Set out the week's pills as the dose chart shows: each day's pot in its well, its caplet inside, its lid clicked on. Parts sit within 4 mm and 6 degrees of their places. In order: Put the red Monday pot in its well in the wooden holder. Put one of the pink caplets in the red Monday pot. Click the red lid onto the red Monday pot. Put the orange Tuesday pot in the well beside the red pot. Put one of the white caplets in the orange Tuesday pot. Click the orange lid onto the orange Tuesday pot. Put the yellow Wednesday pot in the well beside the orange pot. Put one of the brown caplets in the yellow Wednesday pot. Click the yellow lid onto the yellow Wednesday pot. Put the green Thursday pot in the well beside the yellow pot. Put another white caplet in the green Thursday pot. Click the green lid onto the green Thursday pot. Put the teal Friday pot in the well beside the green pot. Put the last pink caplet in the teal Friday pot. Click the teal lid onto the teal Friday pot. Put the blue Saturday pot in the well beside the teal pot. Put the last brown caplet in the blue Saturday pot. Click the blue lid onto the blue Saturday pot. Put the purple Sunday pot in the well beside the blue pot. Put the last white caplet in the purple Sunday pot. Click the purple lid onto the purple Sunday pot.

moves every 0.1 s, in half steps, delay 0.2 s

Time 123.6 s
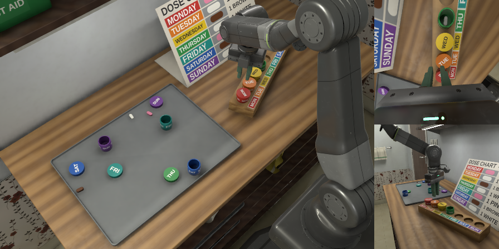C555 R540729456500600500594500466034e565613388

R435498411500488500500
R435498411500488500500
R435500411498488501500
R436498413498488501500
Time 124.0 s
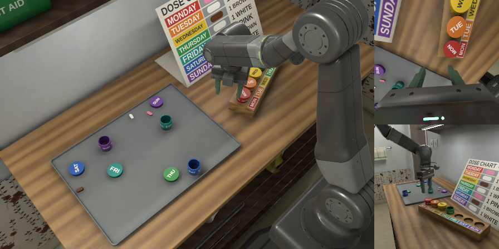C555 R524729435500600500597500476060e561610377

R436498413498488501500
R435498411498488501500
R435500411498488501500
R435498411501488502500
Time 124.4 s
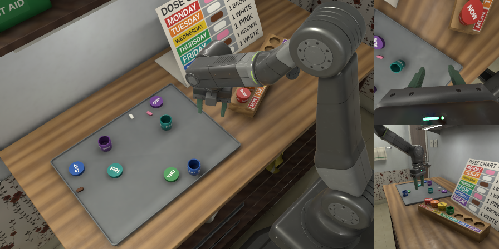C555 R511729419500600500599500483060e557608368

R436498413501488502500
R436500413498488501500
R438502416498488501500
R441506419498488501500
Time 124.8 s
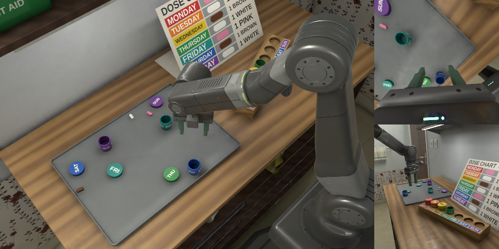C555 R497729400500600500600500492060e553608360

R446514425498490501500
R454524439498492501500
R466530453498494501500
R480530472
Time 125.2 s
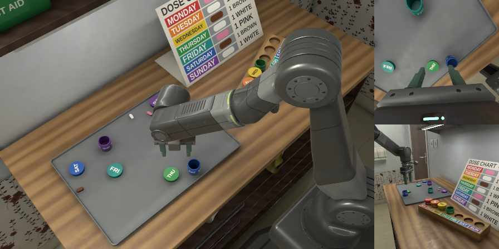C555 R485732385500600500600500500060e546610354

R493524488500498500500
R500514497
hold
hold
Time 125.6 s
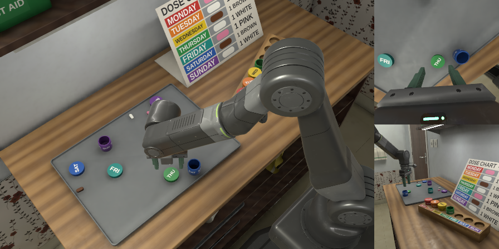C555 R482738381500600500600500502060e541613353

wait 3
R504498502
R505498503
hold
hold
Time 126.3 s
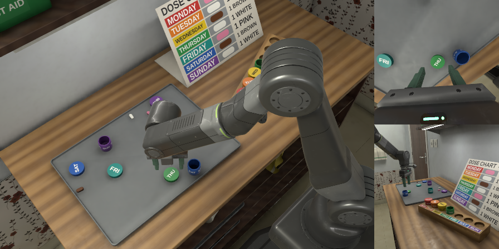C555 R483738381500600500600500502060e541613353

hold
R506520501
R508542501
R506552501
R503550500
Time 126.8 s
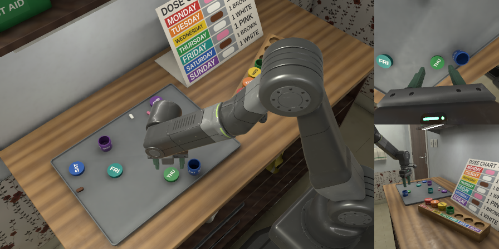C555 R483741381500600500600500502060e539615354

R503540500
R503528500
hold
R503502500
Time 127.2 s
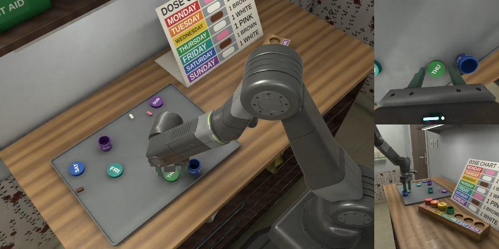C555 R484751381500600500600500502060e533619355

hold
R502498499500500500460
R502498499500500500460
R503498500498500501460
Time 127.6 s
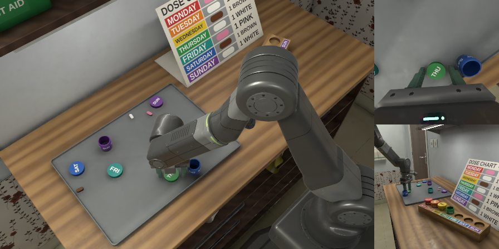C555 R484752381500600500600500502060e533619355

hold
R503498500501500502460
R502498499501500502490
R502498499500500500490
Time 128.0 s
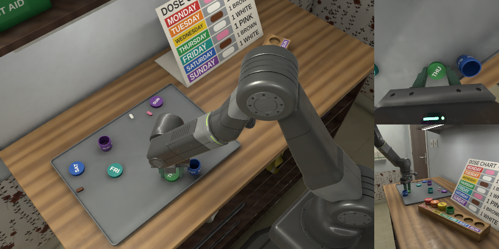C555 R484752382500600500600500502045e533619355

R503498500500500500490
hold
hold
hold
hold
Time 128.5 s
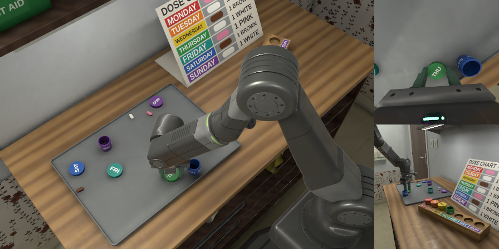C555 R484752381499600500600501502045e533619355

R503474500
R503448500
R505428503
R509424508500502500500
R519430523500504500500
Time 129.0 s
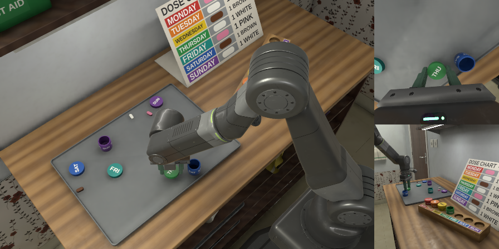C555 R484743382499600500600501502045e539614354

R532444541499506498500
R550462563499508498500
R561476580500510500500
R568488589500512500500
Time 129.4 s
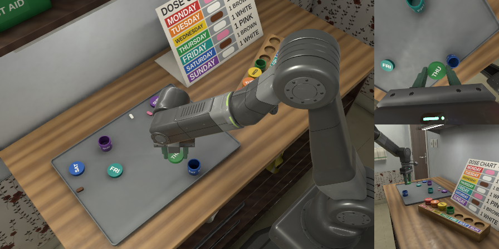C555 R490731390500600499600500498045e549609356

R571496589502514499500
R571498592502514499500
R571498592503512500500
R571500592503512500500
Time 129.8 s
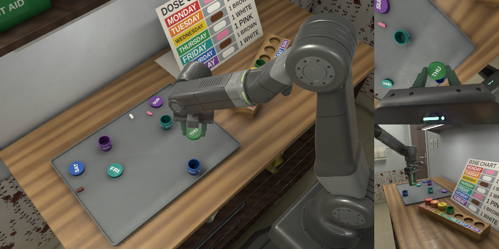C555 R505729409500600499599500488045e555608364

R572500591502512499500
R571500592502512499500
R571498592502512499500
R571498592500514500500
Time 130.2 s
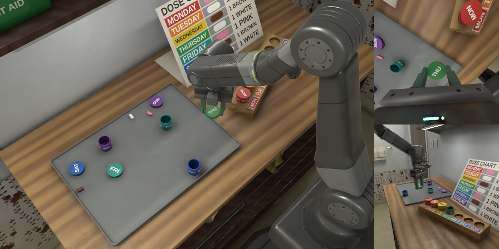C555 R521729432499600500598501478045e560609373

R569500591500514500500
R569500591502512499500
R571500589502512499500
R571498589502512499500
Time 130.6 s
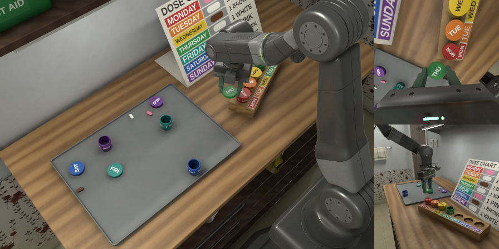C555 R536729451499600499595500469045e564611384

R569498591502514499500
R569498591502514499500
R567500587500512500500
R562502578500510500500
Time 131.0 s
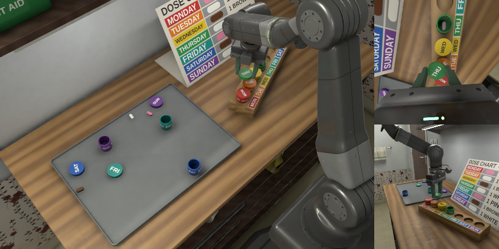C555 R549729469500600500592500460045e568616396

R553506567502510499500
R540512550503508500500
R526516533
R512520516502502499500
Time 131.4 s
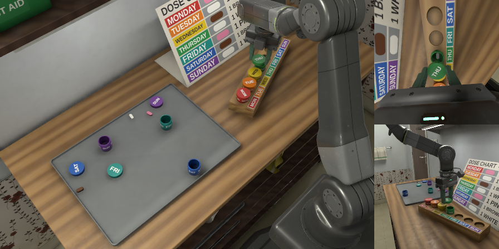C555 R561731485499600500589501454045e572622406

R504520502
R500514497
hold
hold
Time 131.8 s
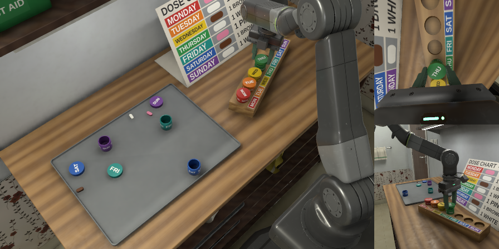C555 R562735486500600500588500453045e572625409

hold
hold
hold
R498498494
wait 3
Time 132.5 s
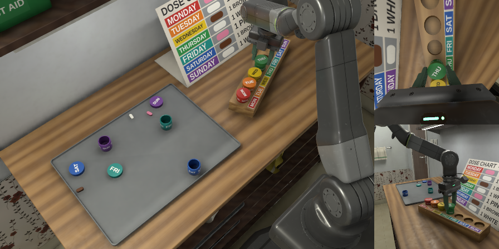C555 R562735486500600500588500453045e572624409

R499504498
R499512498
R499516498
R500518497
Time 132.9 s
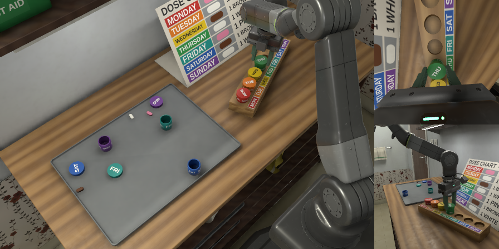C555 R562736486500600500588500453045e572625410

R500516497
R500516497
R500516497
R500514497
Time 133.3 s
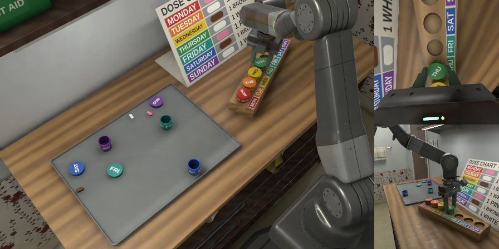C555 R562739486500600500588500453045e571626411

R500508497
R500500497
R500496497
R500492497
hold
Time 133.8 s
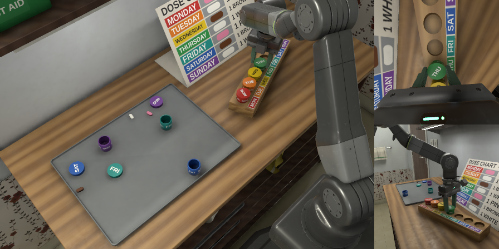C555 R562738486500600500588500453045e571626411

R500494497
R500496497
hold
hold
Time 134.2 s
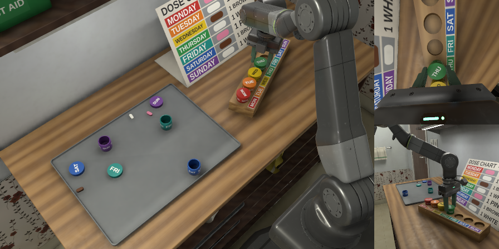C555 R562738486500600500588500453045e572626410

R500502497
R500506497500500500512
hold
hold
hold
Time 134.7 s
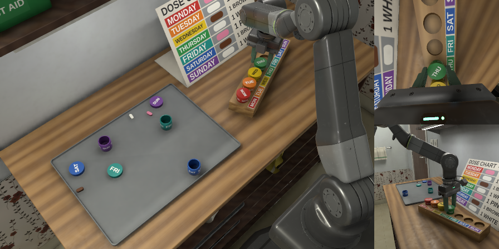C555 R562738486500600500588500453045e572626411

hold
hold
hold
hold
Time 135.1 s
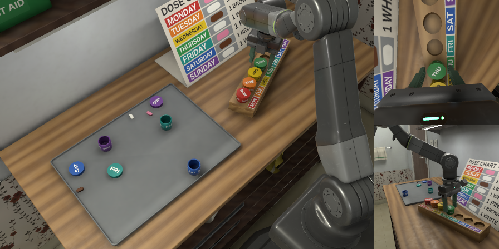C555 R562739486500600500588500453057e572626411

R498482497
R495464494
R483458485500498500500
R467464475500496500500
R442476459500492500500
R425482447500490500500
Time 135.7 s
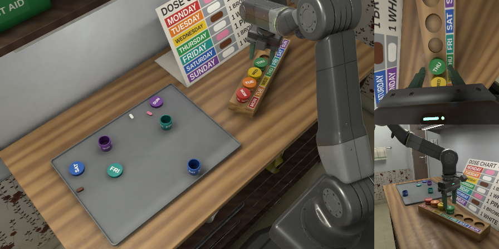C555 R558731483500600500589500455057e571622406

R414490440500488500500
R412494437500488500495
R411498436498488501500
R411498436498490501500
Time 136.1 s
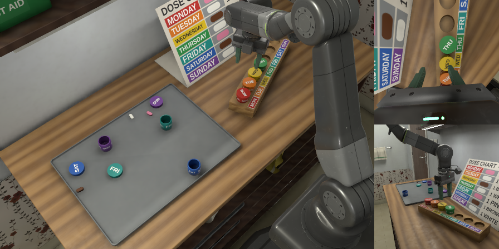C555 R541729471500600500593500462057e564619398

R412498437500488500500
R412498437501488502500
R412500437500488503500
R412500437498488501500
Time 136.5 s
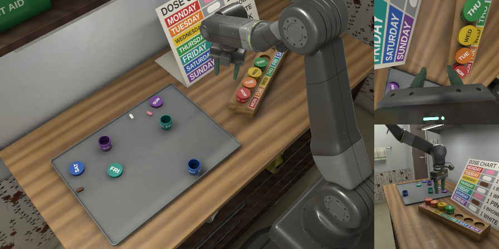C555 R524729460500600500595500469052e556617390

R410498438500488500500
R410498438500488500500
R412500437500488500500
R416502439498490501500
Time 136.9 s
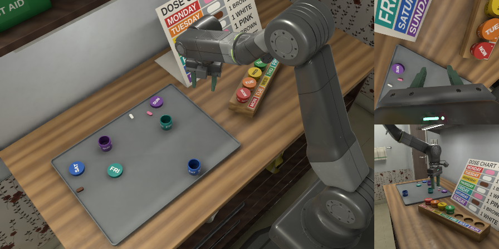C555 R505729447500600500598500478052e548618384

R418506442500490503500
R425514447500490503500
R440524456500492500500
R454528468500494500500
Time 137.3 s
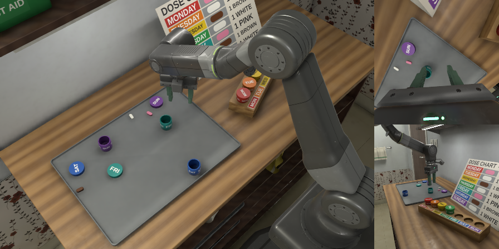C555 R485731433500600500599500486052e539621378

R474530480
R490524490
R499514496
hold
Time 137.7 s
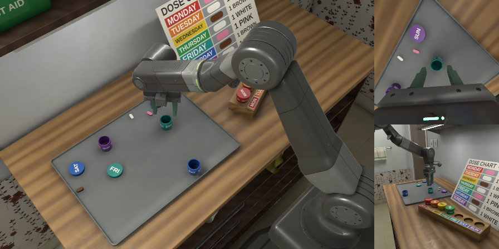C555 R478737428500600500599500489052e534625377

hold
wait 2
R503498500
R504498502
R504498502
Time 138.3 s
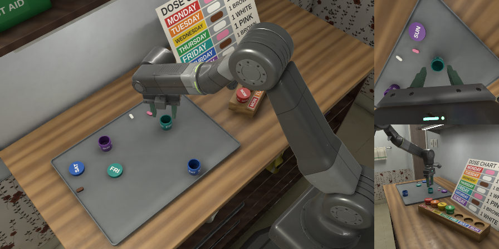C555 R477738428500600500599500489052e534625377

hold
hold
R504516499500498500500
R507532499
R507540499
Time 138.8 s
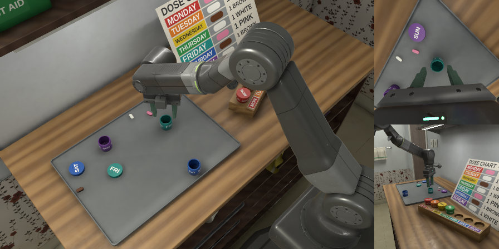C555 R478738428500600500599500489052e533625378

R503536500
R502530499
R502520499
R502510499
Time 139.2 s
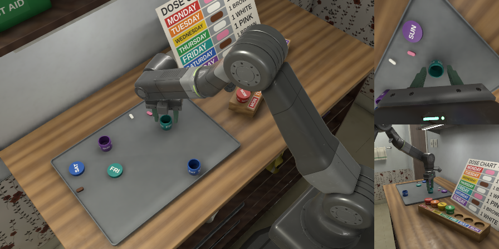C555 R478746428500600500599500490052e530628380

hold
hold
R502498499500500500460
R502498499500500500460
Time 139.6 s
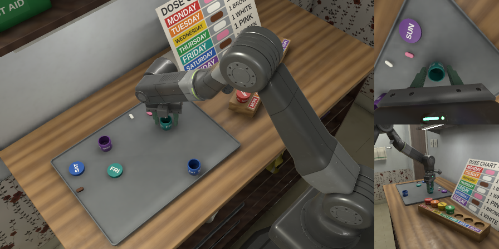C555 R478748428500600500599500490052e530629380

R502498499500500500460
R503498500500500500460
R503500500500500500490
R503500500501500502490
R502498499501500502490
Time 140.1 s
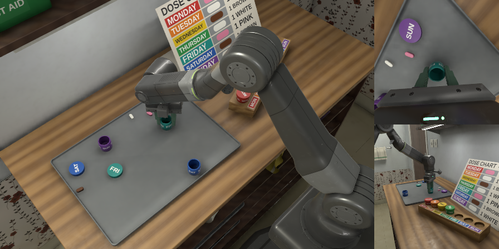C555 R478748428500600500599500490038e530629380

hold
hold
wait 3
R503476500
R503452500
